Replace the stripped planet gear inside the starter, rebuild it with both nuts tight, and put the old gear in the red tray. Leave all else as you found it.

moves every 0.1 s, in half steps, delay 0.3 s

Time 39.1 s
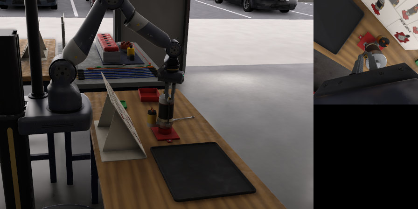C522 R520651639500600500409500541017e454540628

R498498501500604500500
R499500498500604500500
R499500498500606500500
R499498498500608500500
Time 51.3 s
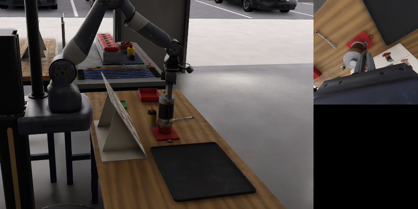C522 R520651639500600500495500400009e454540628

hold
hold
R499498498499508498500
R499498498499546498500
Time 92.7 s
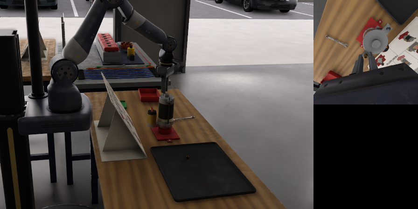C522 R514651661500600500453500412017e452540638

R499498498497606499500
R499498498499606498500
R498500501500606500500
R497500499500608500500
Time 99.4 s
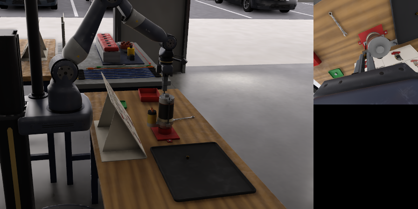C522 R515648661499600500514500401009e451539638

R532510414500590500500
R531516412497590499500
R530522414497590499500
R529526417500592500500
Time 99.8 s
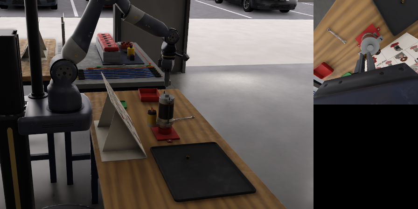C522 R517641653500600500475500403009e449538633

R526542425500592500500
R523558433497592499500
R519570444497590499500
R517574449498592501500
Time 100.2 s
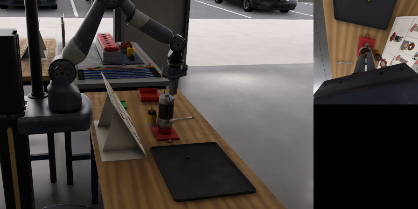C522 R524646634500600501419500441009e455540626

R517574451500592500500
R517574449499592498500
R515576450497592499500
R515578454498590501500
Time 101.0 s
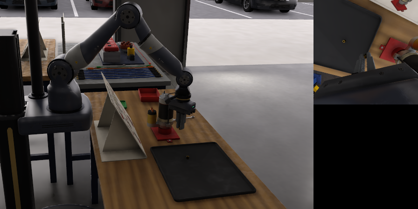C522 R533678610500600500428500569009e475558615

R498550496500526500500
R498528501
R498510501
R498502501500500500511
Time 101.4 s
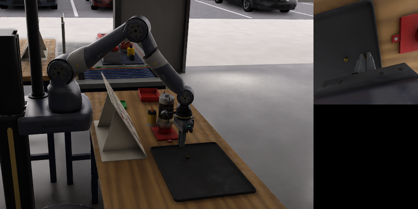C522 R534695606500600500473500596009e483570612

hold
hold
hold
hold
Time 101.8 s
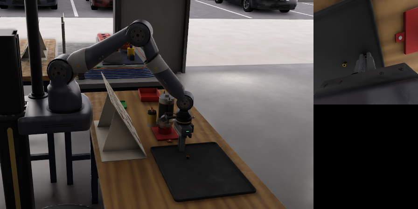C522 R534699606500600500477500597013e484573612

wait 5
R498468501499498498500
R497436503499492498540
R492412512500482500540
R489404520501472502540
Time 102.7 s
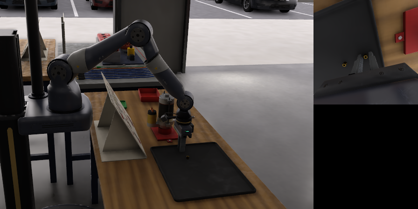C522 R534699606500600500477500597020e484573612

R487400530500466500540
R485402535500466500540
R484400538500466500538
R484402538501466502500
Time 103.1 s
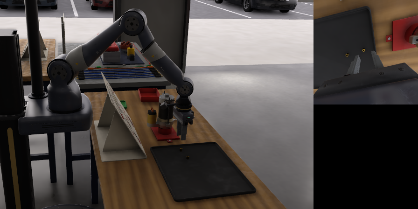C522 R533682608500600500464500593042e476561614

R483404540501466502500
R480410544500466500500
R473436562500466500500
R465464584501466502500
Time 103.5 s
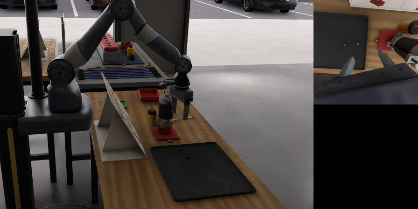C522 R530660616500600500441501581078e465548619

R461484594501466502500
R462492596502466499500
R465498584502470499500
R472498565500478500500
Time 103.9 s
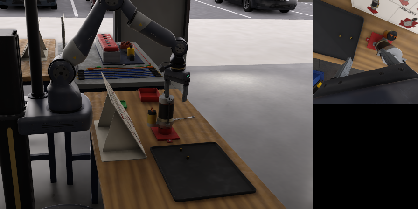C522 R525646630500600500422500563089e455540625

R484498538500488500500
hold
hold
hold
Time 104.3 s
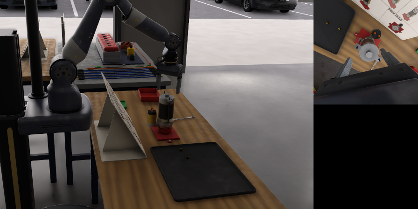C522 R518645648501600499410501544089e450538632

hold
hold
R499500498
hold
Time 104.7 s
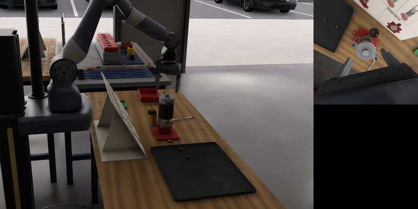C522 R517645650501600500410501543089e450538633

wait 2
R499516498
R499536498501498502500
R499548498
R499548498
R497538499
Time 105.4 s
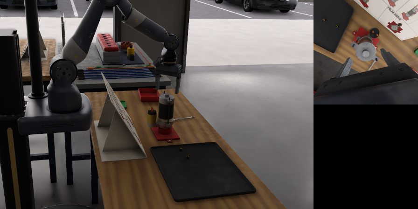C522 R517648650500600500410500543089e451539633

R499524498
R499510498
hold
hold
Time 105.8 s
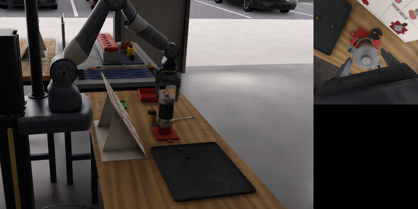C522 R517657650499600500409499542089e456542634

R498498501500500500460
R498498501500500500460
R499500498500500500460
R499500498500500500460
R499500498500500500490
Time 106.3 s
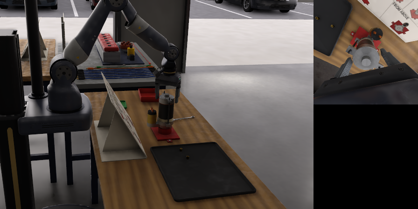C522 R517658650500600500409500542084e457543634

R499500498500500500490
R499500498500500500490
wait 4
R499486498
R499472498
R499454498
R498444496
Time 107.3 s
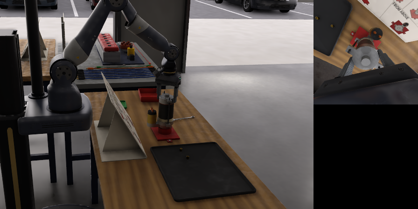C522 R517658650500600500409500542071e457543634

R502432479
R507434457
R512464429
R514504408
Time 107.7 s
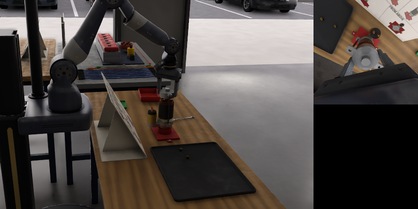C522 R518649650500600500409500542071e452540633

R517522396
R518524398
R517532400499500498500
R515540406
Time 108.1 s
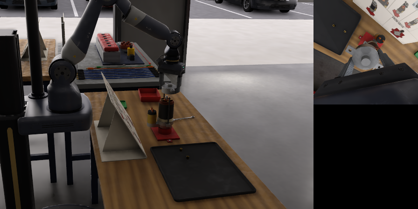C522 R519641638500600500409500542071e450537626

R515546406
R516546408
R516548408
R515548410
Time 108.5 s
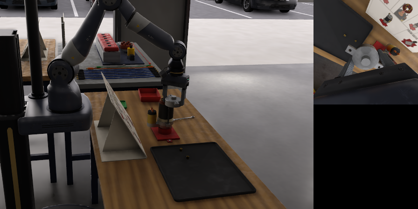C522 R524649614500600500409500542071e456541618

R515548410
R516548408
R515548410
R515548410
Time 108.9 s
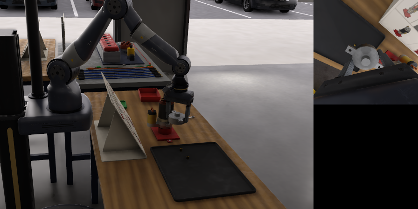C522 R527660594500600500409499542071e464548608

R515548410
R514548408
R515548410
R516550408
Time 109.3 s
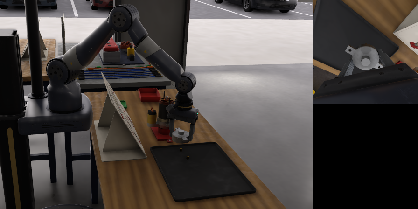C522 R531671574500600500409500542071e470558596

R515550410
R513552417
R509558448
R504560479
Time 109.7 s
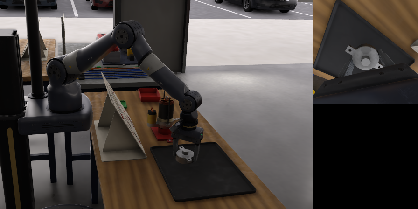C522 R534682553499600500409499542071e475572584

R500544496499500498500
R498526501
hold
R499502503500502500517
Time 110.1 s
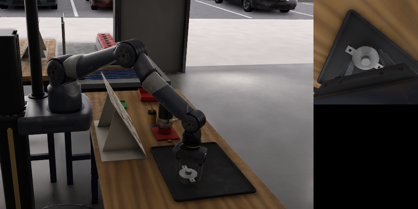C522 R536695541499600500409500542071e478586576

hold
hold
hold
hold
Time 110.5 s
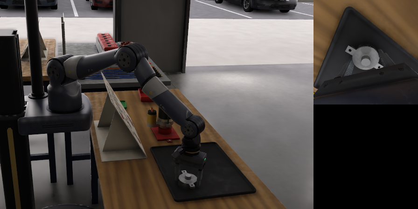C522 R537699541500600500410500543077e479589576

hold
hold
hold
R496496502
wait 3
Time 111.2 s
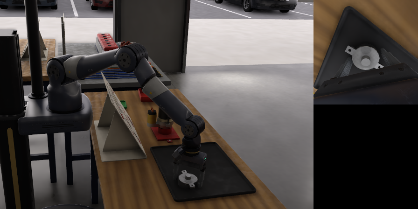C522 R537699541500600500410500543088e479589576

R499468503
R499436503
R498414510
R494408525
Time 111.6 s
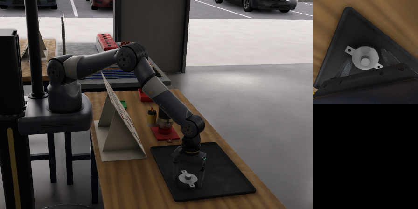C522 R536698541500600500410500543088e479589576

R489420553
R484442582
R481452596
R480456597
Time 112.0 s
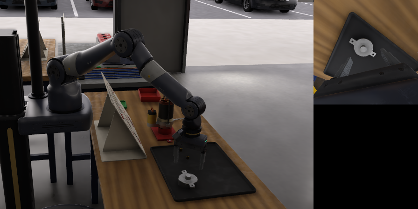C522 R536682544500600500410500543088e475576579

R480456597
R481456596
R480456599
R481458596
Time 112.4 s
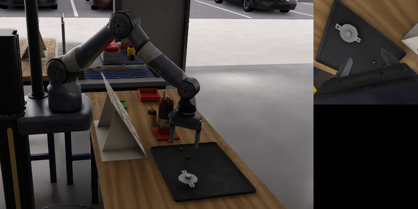C522 R532670565500600500410500543088e471561591

R481458596
R481456596
R481456596
R481458596
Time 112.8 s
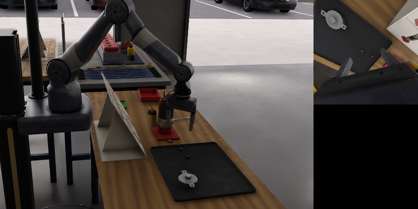C522 R528661587500600500410500543088e465551603

R480458597
R481458596
R480462599
R480468599
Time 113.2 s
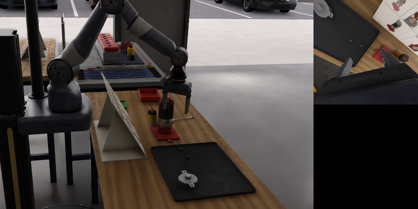C522 R525651608500600500410500543088e458543614

R481474600
R480480599
R481494594
R483512584
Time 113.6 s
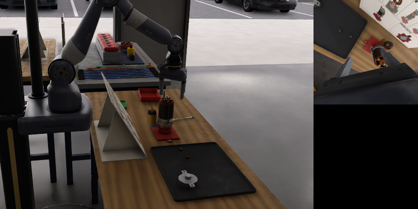C522 R521644630500600500410500543088e451538623

R490540551
R497556517
R500540500
R499514498
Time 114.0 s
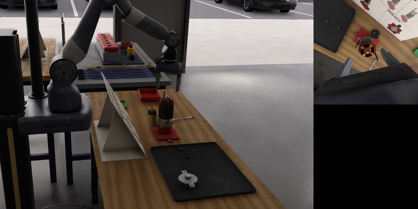C522 R517644649500600500410500543088e449538631

hold
hold
hold
hold
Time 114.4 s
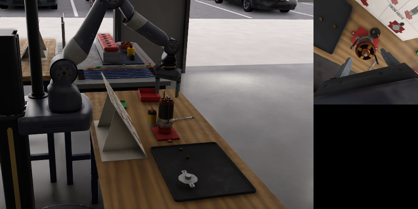C522 R517651650500600500410500543088e453540633

R498498496
hold
R499500498
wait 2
R499518498
R499540498
R499556498
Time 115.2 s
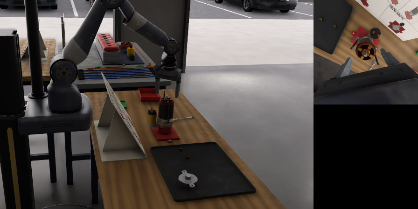C522 R517652650500600500410500543088e453540633

R499560498
R497548499
R497530499
R497512499
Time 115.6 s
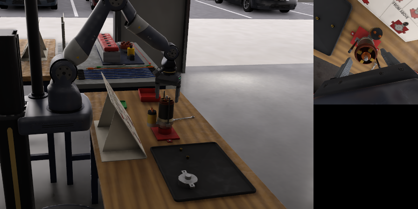C522 R518659650500600500410500543088e457543634

hold
R499498498
R499498498500498500460
R499498498500498500460
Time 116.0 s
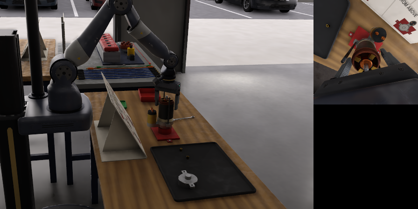C522 R517667650500600500410500543088e461547635

R499498498500500500460
R497498499500502500460
R500498500500500500490
R499498498500500500490
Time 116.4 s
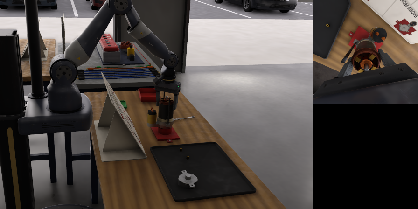C522 R517667650500600500409500542072e461547635

R499498498500500500490
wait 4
R499482498
R499462498
R500432500
R498406501
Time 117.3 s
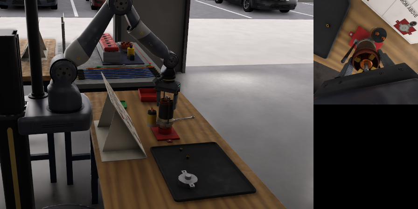C522 R517667650500600500409500542072e461546635

R498390501
R501390497
R508396492
R516404482
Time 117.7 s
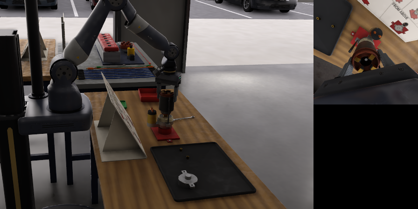C522 R517654650500600500409500542072e455541634

R537446460
R558488435
R571514424
R571520424
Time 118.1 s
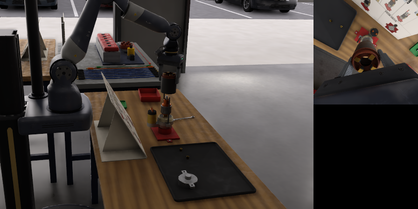C522 R519632648500600500409500542072e446536631

R561536431
R554554439
R549570448
R544578452
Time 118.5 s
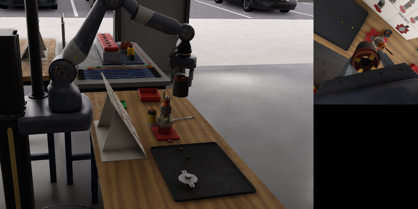C522 R533634633499600500409500543072e456541626

R541582455
R540580456
R540580456
R540580456
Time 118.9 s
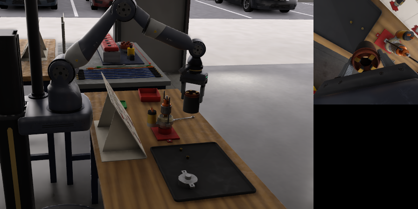C522 R545649621499600500409500543072e469552621

R539582459
R536582462
R524574474
R509564490
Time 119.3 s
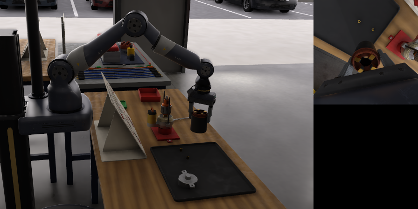C522 R554667611500600500409500542072e481566616

R500544500
R499522503
R498506501
R498502501500500500517
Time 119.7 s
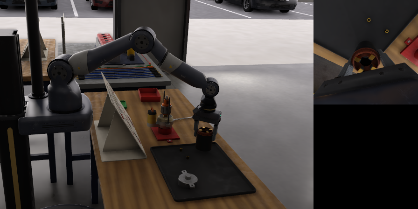C522 R559685605500600500409500542072e488581613

hold
hold
hold
hold
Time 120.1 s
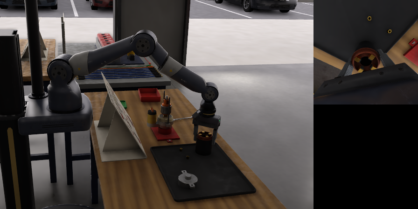C522 R559688606500600500409500542073e489583613

hold
hold
hold
R496498502
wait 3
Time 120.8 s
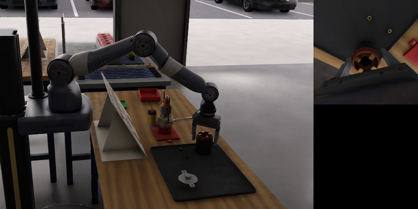C522 R559688606500600500409500542089e489583613

R497470499
R497440499
R496414502
R492406508500500500478
R476410524
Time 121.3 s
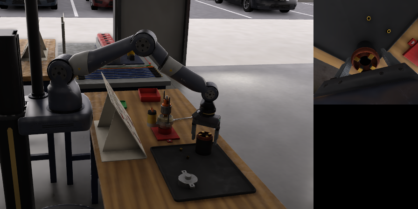C522 R559686606500600500409500542089e488582613

R457420541
R447428554
R445432558
R443436558
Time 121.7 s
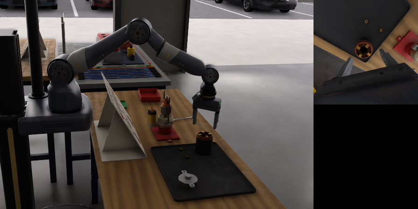C522 R557668608500600500409500543077e482569614

R441438559
R436448562
R433460565
R431470570
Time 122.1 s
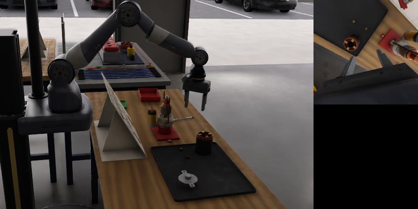C522 R546653620500600499409501542067e471554621

R431476572
R431482570
R433492565
R451520546
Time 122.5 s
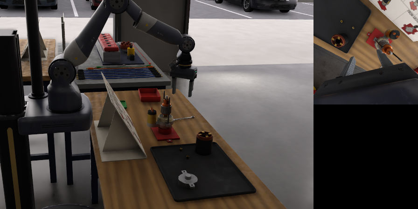C522 R531644635500600500409501542067e458543627

R477544523
R492536508
hold
hold
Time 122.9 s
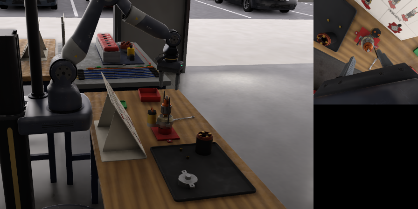C522 R518643649501600499409501542067e450538632

hold
hold
hold
hold
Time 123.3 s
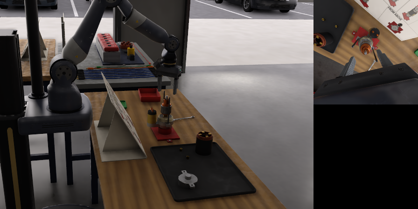C522 R517648650500600500409500542067e452539633

R499500498
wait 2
R499498498
hold
R499514498
R499544498
R499570498
R497586499
R497580499
R499554498
